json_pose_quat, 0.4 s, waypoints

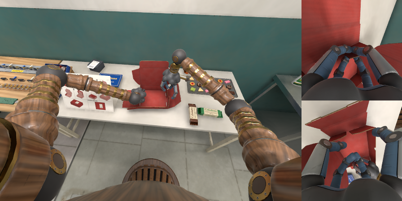R 697 -68 1010, -2 13 -99, -52 85 12, 35, tips 0 -35 179, 90 0 179, 0 19 180, 4 0 152. L 719 157 887, 69 3 -73, 48 73 49, 3, tips 0 10 178, 10 0 177, -2 -13 178, -12 -1 177. Base. Head 5 55. Camera 109 7 1683, 57 5 -82, 9 -100 0
{"right": {"position": [0.697, -0.068, 1.010], "rotation": [0.010, -0.270, 0.960, 0.066], "gripper": 0.035, "thumb": [0.000, -0.035, 0.179], "index": [0.090, 0.000, 0.179], "middle": [0.000, 0.019, 0.180], "ring": [0.004, 0.000, 0.152]}, "left": {"position": [0.719, 0.157, 0.887], "rotation": [0.339, 0.334, 0.867, 0.150], "gripper": 0.003, "thumb": [0.000, 0.010, 0.178], "index": [0.010, 0.000, 0.177], "middle": [-0.002, -0.013, 0.178], "ring": [-0.012, -0.001, 0.177]}, "base": [0.000, 0.000, 0.000], "head": [0.086, 0.961]}

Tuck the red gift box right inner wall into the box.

{"right": {"position": [0.680, -0.152, 1.016], "rotation": [0.014, -0.066, 0.985, 0.160], "gripper": 0.030, "thumb": [0.000, -0.036, 0.179], "middle": [0.000, 0.015, 0.179], "ring": [0.016, 0.000, 0.135]}, "left": {"position": [0.720, 0.157, 0.883], "rotation": [0.334, 0.336, 0.868, 0.151], "gripper": 0.000, "thumb": [-0.002, -0.004, 0.169], "index": [-0.008, 0.000, 0.166], "middle": [0.010, 0.005, 0.166], "ring": [0.002, 0.004, 0.169]}, "head": [0.085, 0.961]}
